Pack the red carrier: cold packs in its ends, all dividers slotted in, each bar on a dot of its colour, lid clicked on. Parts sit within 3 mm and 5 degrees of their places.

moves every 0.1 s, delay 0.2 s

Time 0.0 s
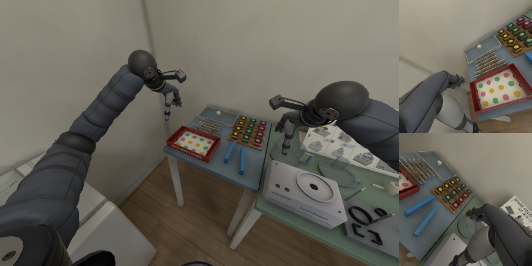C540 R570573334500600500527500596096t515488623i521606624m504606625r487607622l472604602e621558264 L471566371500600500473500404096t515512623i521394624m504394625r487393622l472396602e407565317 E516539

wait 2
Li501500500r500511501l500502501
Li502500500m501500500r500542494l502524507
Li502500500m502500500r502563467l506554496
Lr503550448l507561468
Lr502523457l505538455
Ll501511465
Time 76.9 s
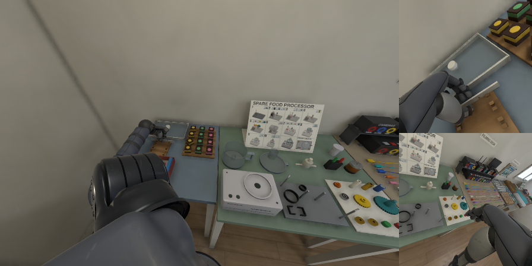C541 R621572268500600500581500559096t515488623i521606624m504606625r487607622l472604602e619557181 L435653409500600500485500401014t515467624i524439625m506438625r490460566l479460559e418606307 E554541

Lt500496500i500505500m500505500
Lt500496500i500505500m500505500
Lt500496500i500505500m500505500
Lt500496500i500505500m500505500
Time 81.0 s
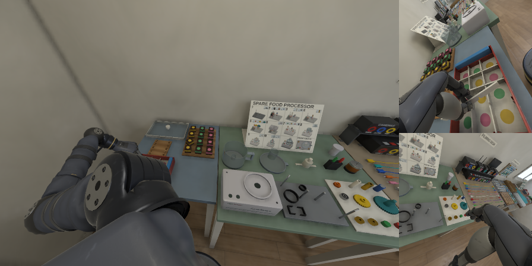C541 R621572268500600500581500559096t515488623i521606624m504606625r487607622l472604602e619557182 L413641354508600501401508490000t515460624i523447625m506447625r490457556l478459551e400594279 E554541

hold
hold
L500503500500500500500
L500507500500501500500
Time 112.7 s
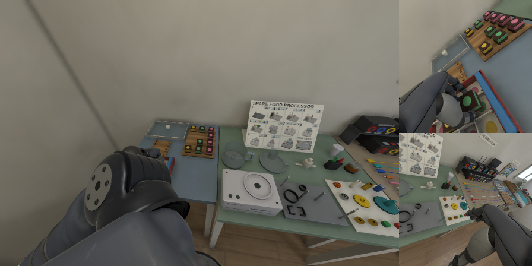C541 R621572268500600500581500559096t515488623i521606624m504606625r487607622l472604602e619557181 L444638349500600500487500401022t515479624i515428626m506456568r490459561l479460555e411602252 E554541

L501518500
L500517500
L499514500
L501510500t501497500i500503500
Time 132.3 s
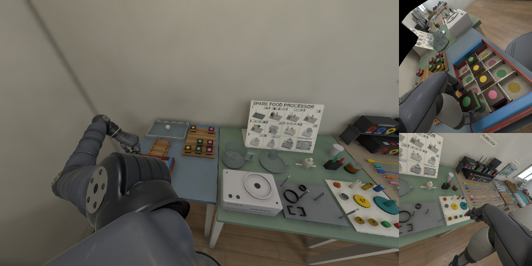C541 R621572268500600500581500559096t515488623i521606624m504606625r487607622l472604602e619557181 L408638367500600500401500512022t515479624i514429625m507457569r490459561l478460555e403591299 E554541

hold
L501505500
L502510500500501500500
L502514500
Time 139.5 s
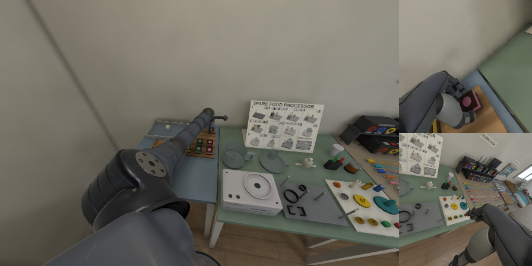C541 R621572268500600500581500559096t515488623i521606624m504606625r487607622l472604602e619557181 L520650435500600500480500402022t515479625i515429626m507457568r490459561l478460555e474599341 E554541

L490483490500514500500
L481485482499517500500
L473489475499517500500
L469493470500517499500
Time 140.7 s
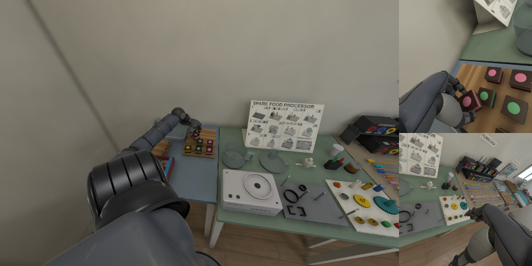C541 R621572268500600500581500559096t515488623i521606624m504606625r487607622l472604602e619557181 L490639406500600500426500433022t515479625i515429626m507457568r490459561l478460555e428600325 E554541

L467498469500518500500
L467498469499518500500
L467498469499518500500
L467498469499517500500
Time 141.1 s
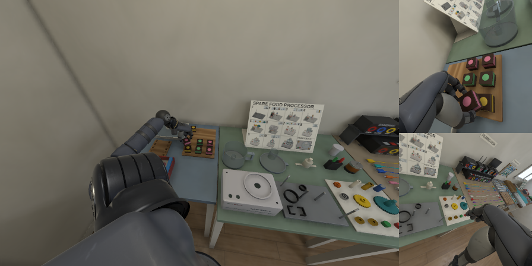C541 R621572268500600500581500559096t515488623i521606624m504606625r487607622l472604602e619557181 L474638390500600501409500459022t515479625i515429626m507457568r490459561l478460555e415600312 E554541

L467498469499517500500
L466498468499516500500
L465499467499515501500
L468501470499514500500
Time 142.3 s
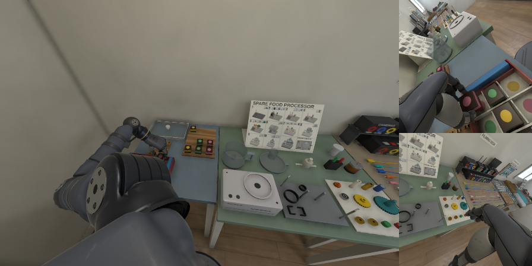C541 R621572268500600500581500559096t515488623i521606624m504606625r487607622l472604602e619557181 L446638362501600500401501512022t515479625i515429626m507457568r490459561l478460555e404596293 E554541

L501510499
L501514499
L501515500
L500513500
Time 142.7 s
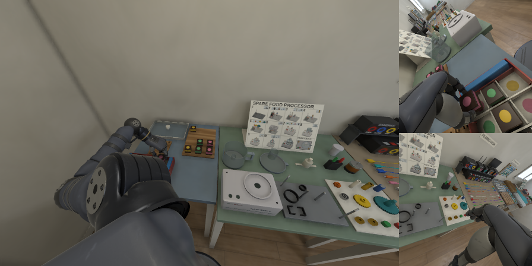C541 R621572268500600500581500559096t515488623i521606624m504606625r487607622l472604602e619557181 L446640362500600500401500512022t515479625i515429626m507457568r490459561l478460555e405597293 E554541

L499510500t500497499i501504499
L500506500t500499500i500501500
Lt500501500i500499500
Lt500502500i500497500
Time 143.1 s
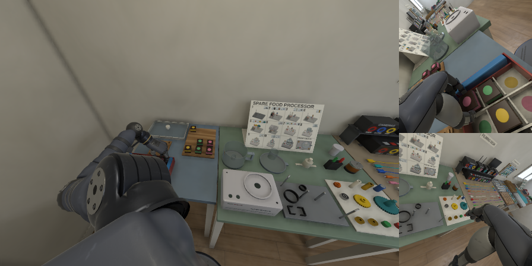C541 R621572268500600500581500559096t515488623i521606624m504606625r487607622l472604602e619557181 L446647362500600500401500512022t515480624i515429626m507457568r490459561l478460555e406599293 E554541

Lt500503500i500496500
hold
Lt501500500
Lt500499500i500497500
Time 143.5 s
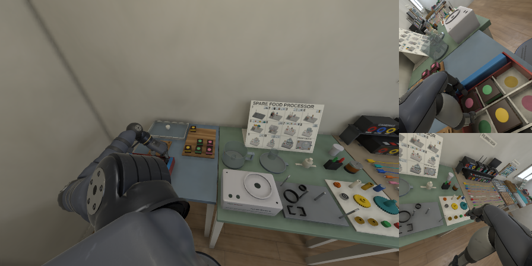C541 R621572268500600500581500559096t515488623i521606624m504606625r487607622l472604602e619557181 L446647362500600500401500512026t515483625i515427626m507457568r490459561l478460555e406599293 E554541

Li500496500
hold
Li500495500
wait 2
L501490500i499495501
L502479500t500502500i500491501m500500501r500500501l500500501
L505471504i500495500m500500503r500500502l500500502
L511469509500499500500t500501500i500500499m500500504r500501503
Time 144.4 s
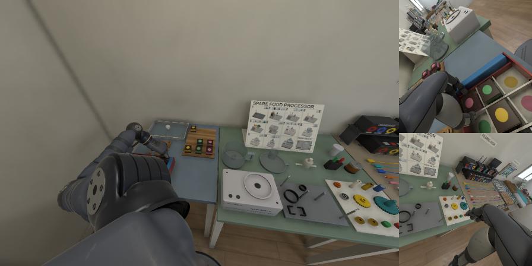C541 R621572268500600500581500559096t515488623i521606624m504606625r487607622l472604602e619557181 L446645362500600500401500512027t515482625i515424626m507457568r490459561l478460555e406598293 E554541

L522478517500498500500i500504499m500500504r500501503l500500502
L532491525500498500500r500500502
L537503529500498500500r500500502e513496533
L538510529500498500500m499500501e515497533
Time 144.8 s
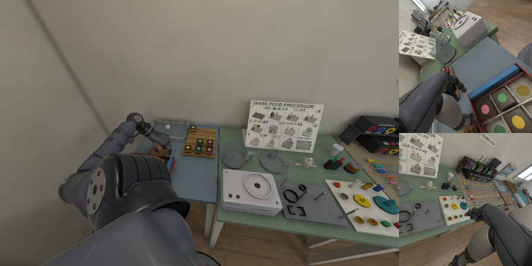C541 R621572268500600500581500559096t515488623i521606624m504606625r487607622l472604602e619557182 L452633367500600500401500511030t515483625i515421625m507457572r490460564l478460557e406596299 E554541

L537513528500498500500l501501501e518499532
L535513527e520499530
L530513524501499499500e519499525
L525513520501499499500
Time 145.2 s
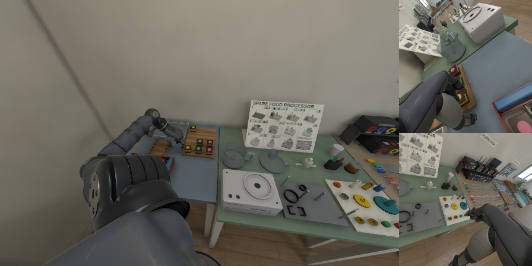C541 R621572268500600500581500559096t515488623i521606624m504606625r487607622l472604602e619557181 L468637379499600499400500508029t515483625i515423625m506457574r490460566l478460558e412594314 E554541

L517511513501498500500l500500501
L509509507
L503505502
L501501500
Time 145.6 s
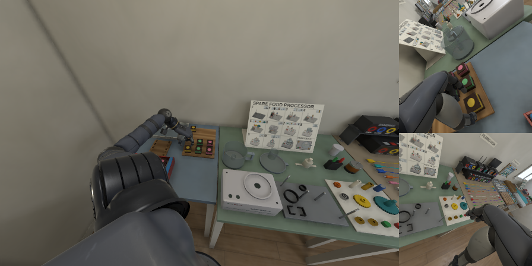C542 R621572268500600500581500559096t515488623i521606624m504606625r487607622l472604602e619557181 L479642388499600500400500506029t515483625i515423625m506457574r490460566l479461559e420594323 E554541

hold
hold
L501505500
L501510500
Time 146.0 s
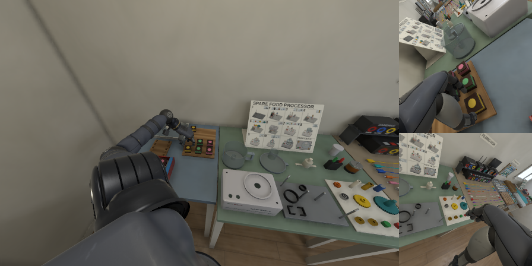C541 R621572268500600500581500559096t515488623i521606624m504606625r487607622l472604602e619557181 L480643389500600500400500506029t515483625i515423625m506457574r490460566l478461560e421595324 E554541

L501514500
L500515500
L500510500
hold
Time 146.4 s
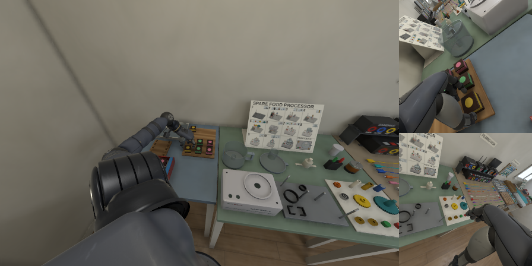C541 R621572268500600500581500559096t515488623i521606624m504606625r487607622l472604602e619557181 L480649389500600500400500506029t515483625i515423625m506457574r490460566l478461560e422597323 E554541

hold
Lt500496500i500504500
Lt500495500i500505500
Lt500495500
Lt500495500i500505500
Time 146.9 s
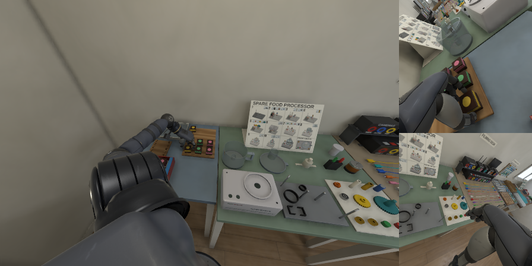C541 R621572268500600500581500559096t515488623i521606624m504606625r487607622l472604602e619557181 L480650389500600500400500506028t515483625i515424625m506457574r490460566l478461560e422597323 E554541

Lt500499500i500501500
Lt500497499i500504499m500500498r500500498l500500498
Lm501500497r500500497
Lt500495499i500505499r500500497l501500497
Lm500500497r500500497
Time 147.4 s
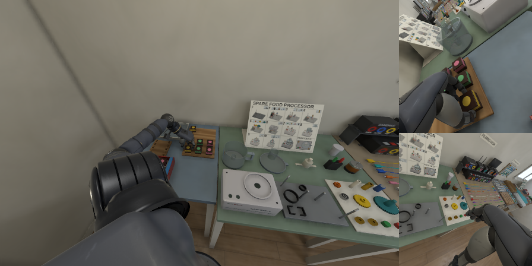C541 R621572268500600500581500559096t515488623i521606624m504606625r487607622l472604602e619557181 L480650389500600500400500506022t515479624i515427625m506457573r490460565l478461559e422597323 E554541

Lr500499498l500499498
Lm500499498r500499498
L500499500l500500499
L500494500
L499487500
L495479497
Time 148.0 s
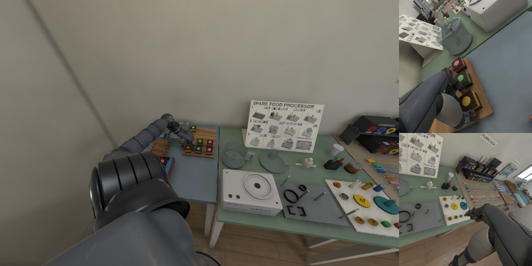C541 R621572268500600500581500559096t515488623i521606624m504606625r487607622l472604602e619557181 L480650389500600500400500506021t515478624i515428625m507456569r490459561l478460556e422597323 E554541

L488474492500501500500
L476477484
L465484478500501500500
L459491475
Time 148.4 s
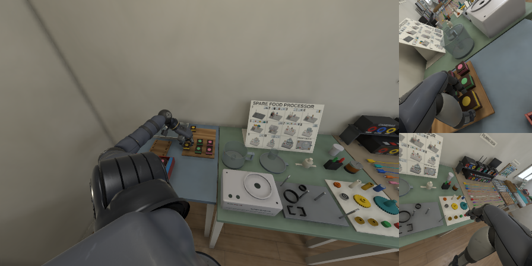C542 R621572268500600500581500559096t515488623i521606624m504606625r487607622l472604602e619557181 L478641387500600500400500506021t515478624i515428625m507456569r490459561l479460555e419594322 E554541

L458497474499501500500
L458499474499502500500
L458499474
L458500474
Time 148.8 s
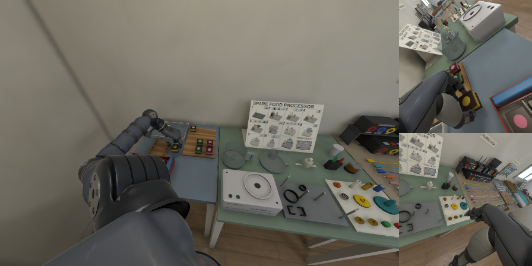C541 R621572268500600500581500559096t515488623i521606624m504606625r487607622l472604602e619557181 L459637375500600500400500508020t515477624i515429625m507456569r490459561l479460555e408595305 E554541

L458500474500501500500e486495469
L459499474
L459499474499501501500
L459499474499501501500
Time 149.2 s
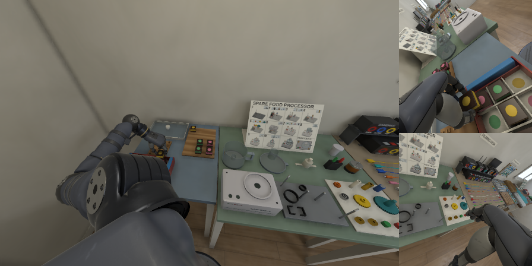C541 R621572268500600500581500559096t515488623i521606624m504606625r487607622l472604602e619557181 L440637364500600501400500509020t515477624i515429625m507456569r490459561l479460555e402594291 E554541

L458499474
L458500474500501500500
L460500474
L464501477499501500500
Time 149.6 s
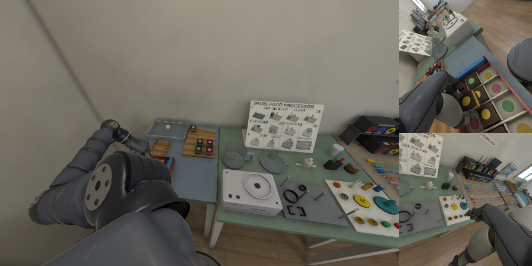C541 R621572268500600500581500559096t515488623i521606624m504606625r487607622l472604602e619557181 L421636352500600500401500510020t515477624i515429625m507456569r490459561l479460555e399592279 E554541

L471503482
L480505488
L488506493500501501500
L495503497
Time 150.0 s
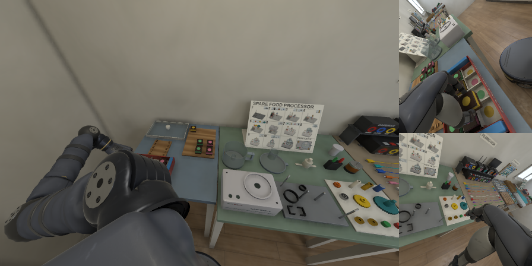C541 R621572268500600500581500559096t515488623i521606624m504606625r487607622l472604602e619557182 L408637343501600500401501512020t515477624i515429625m507456569r490459561l479460555e398590274 E554541

hold
hold
L500500500
L500501500
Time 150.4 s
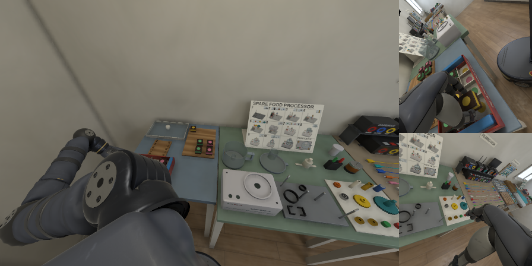C541 R621572268500600500581500559096t515488623i521606624m504606625r487607622l472604602e619557181 L405638341500600500401500512020t515477624i515429625m507456569r490459561l479460555e398589272 E554541

L500505500
L501510500
L501514500
L500515500
L500513500
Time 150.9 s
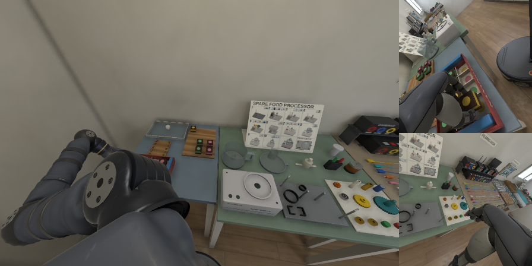C541 R621572268500600500581500559096t515488623i521606624m504606625r487607622l472604602e619557181 L405642341500600500401500512020t515477624i515429625m507456569r490459561l479460555e398591273 E554541

L500510500t500497500
L500506500t500499500i500501500
Lt500501500i500499500
Lt500502500i500498500
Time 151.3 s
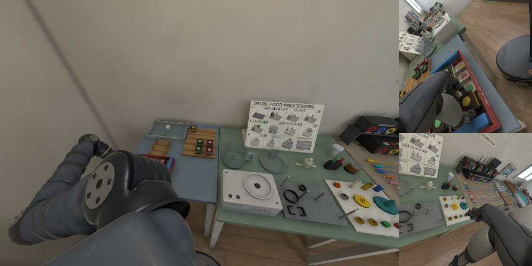C541 R621572268500600500581500559096t515488623i521606624m504606625r487607622l472604602e619557181 L405647341500600500401500512020t515477624i515429625m507456569r490459561l479460555e399592273 E554541

hold
hold
hold
hold
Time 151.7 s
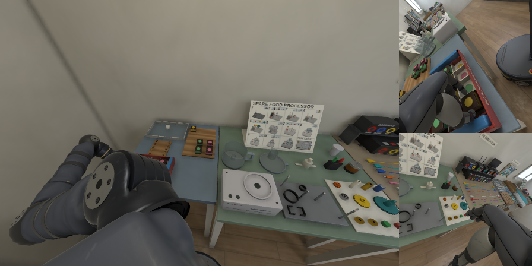C541 R621572268500600500581500559096t515488623i521606624m504606625r487607622l472604602e619557181 L405647341500600500401500512023t515479624i515426625m507456569r490459561l479460555e399592273 E554541

L499494500t500501500
L500487500500499500500t500504500i500498500
L502478502500494500500m500500501r500500501l500500501
L504471504500489500500m500500503r500500502l500500502
L509470510500485500500m500501504r500500503
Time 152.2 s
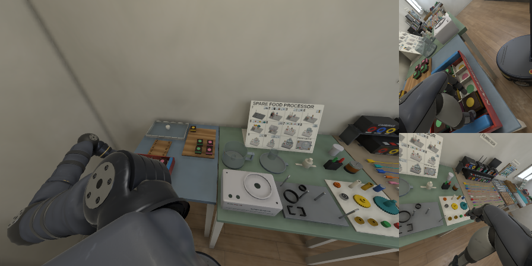C541 R621572268500600500581500559096t515488623i521606624m504606625r487607622l472604602e619557181 L405644341500600500401500512024t515480624i515426625m507456569r490459561l479460555e399592273 E554541

L515474517500483500500m500500504l500500502
L522483526500483499500i500499500r500500502e504509510
L527492533500483499500r500500502l500500501e510518517
L530499537500483500500e511517520
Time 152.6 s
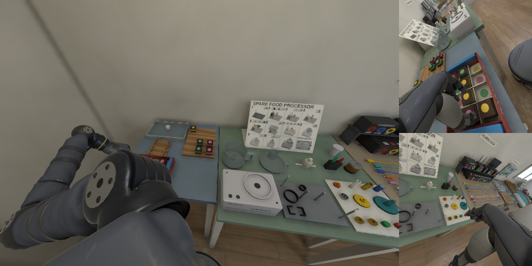C541 R621572268500600500581500559096t515488623i521606624m504606625r487607622l472604602e619557182 L410631347500600500401500487027t515482624i515424625m507456573r490459564l478460558e399592273 E554541

L532503538500483500500l501500501e510513521
L532505537500484500500
L532505537501484500500
L532505538501484500500l500501501
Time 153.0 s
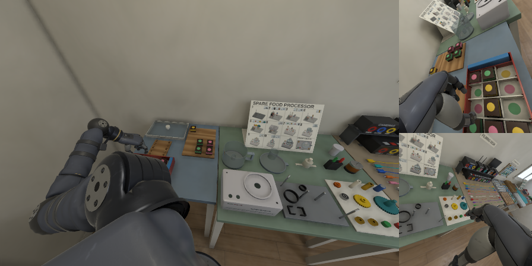C541 R621572268500600500581500559096t515488623i521606624m504606625r487607622l472604602e619557181 L424631364500600499407500462028t515482624i515423625m507456574r490459565l479460559e403598283 E554541

L532506538500484500500
L533506538500484500500
L533505538501484500500
L532505538501484500500
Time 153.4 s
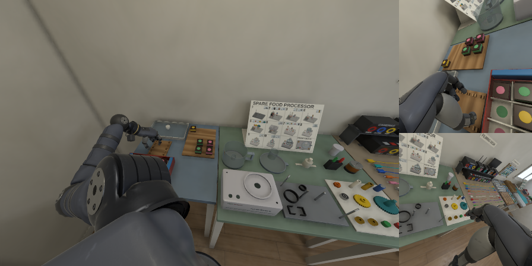C541 R621572268500600500581500559096t515488623i521606624m504606625r487607622l472604602e619557181 L438633381500600499419500441028t515482624i515423625m507456574r490459566l479461560e408601295 E554541

L532505537501484500500
L532506537501483500500
L532506538500483501500
L532506538500484501500
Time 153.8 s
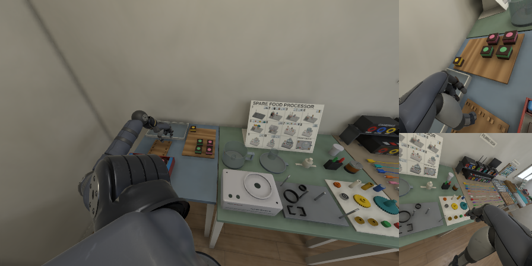C541 R621572268500600500581500559096t515488623i521606624m504606625r487607622l472604602e619557181 L452635398500600500436500423028t515482624i515423625m507456574r490459566l479461560e415602308 E554541

L532506538501484500500
L532506538501484500500
L532506537500484500500
L532506537500485500500
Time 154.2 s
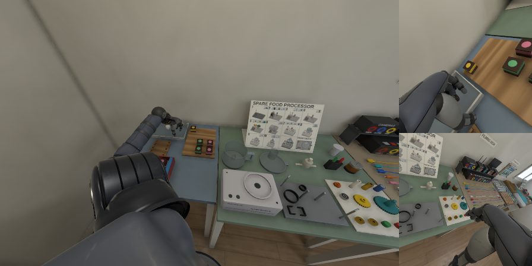C541 R621572268500600500581500559096t515488623i521606624m504606625r487607622l472604602e619557181 L465637413500600500455500411028t515482624i515423625m507456574r490459566l479461560e423601319 E554541

L531507537500487500500
L528508533501488501500
L523508527501489501500
L516508517500489500500
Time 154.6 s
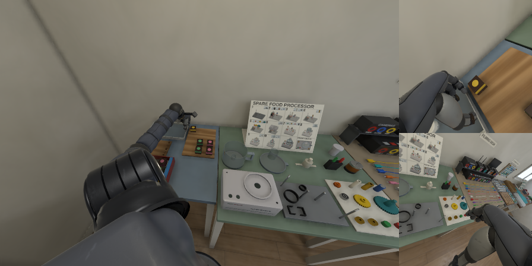C541 R621572268500600500581500559096t515488623i521606624m504606625r487607622l472604602e619557181 L480640432501600499478500402028t515482624i515423625m507456574r490459566l479461560e444598336 E554541

L509508509500490500500
L504505503
hold
hold
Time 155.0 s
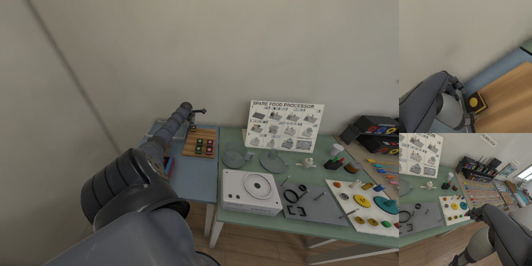C541 R621572268500600500581500559096t515488623i521606624m504606625r487607622l472604602e619557181 L486643438500600500493500400028t515482624i515423625m507456574r490459566l479461560e453598340 E554541

hold
hold
L500507500500499500500
L500513500
L500515500
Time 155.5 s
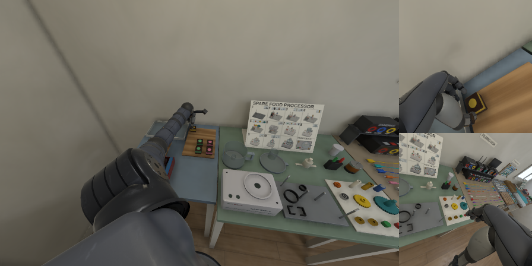C541 R621572268500600500581500559096t515488623i521606624m504606625r487607622l472604602e619557181 L486643438500600500493500400028t515482624i515423625m507456574r490459566l479461560e453598340 E554541

L500513501
L500508500
hold
hold
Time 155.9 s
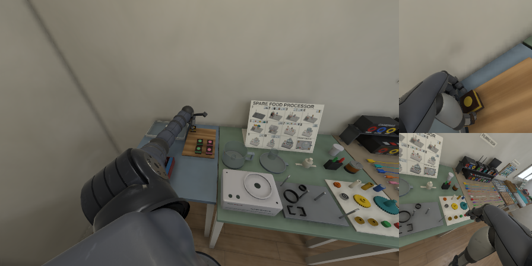C541 R621572268500600500581500559096t515488623i521606624m504606625r487607622l472604602e619557181 L486650439500600500494500400028t515482624i515423625m507456574r490459566l479461560e455599340 E554541

Lt500496500i500503500
Lt500495500i500504500
Lt500495500i500504500
Lt500496500i500504500
Lt500498500i500502500l500500499
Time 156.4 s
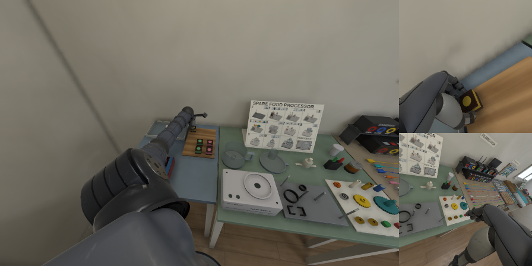C541 R621572268500600500581500559096t515488623i521606624m504606625r487607622l472604602e619557181 L486650439500600500494500400023t515479624i515426625m507456574r490459566l479461560e455599340 E554541

Lt501497500i501503500m500500498r500500498l500500498
Lt501496499i501505499m500500497r500500497l501500497
Lm500500497
Lt500496499m500500497r500500497l501499498
Li500504500
Lm500500498l500499499
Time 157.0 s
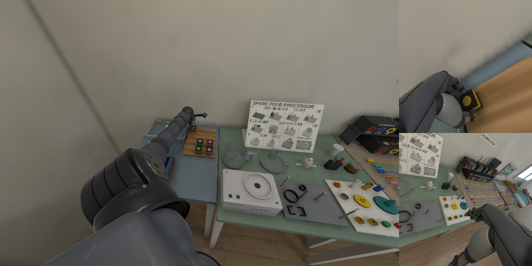C541 R621572268500600500581500559096t515488623i521606624m504606625r487607622l472604602e619557181 L486650439500600500494500400021t515478624i515428625m507456570r490459562l479461556e455599339 E554541

L500499500
L500494500
L500488499500501500500
L497485494500507500500
L494484487500514500500
